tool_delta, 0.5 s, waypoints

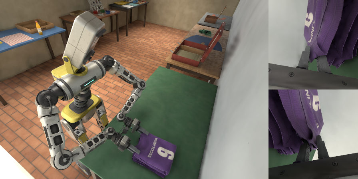R 66 858 378, 86 27 -44, 24 -96 -12, 18. L 129 858 506, 86 27 -43, -24 96 13, 18. Base. Camera 1752, 4 67 74, 100 -5 0

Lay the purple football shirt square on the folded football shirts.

R501495478501500500514 L500504479500500500514
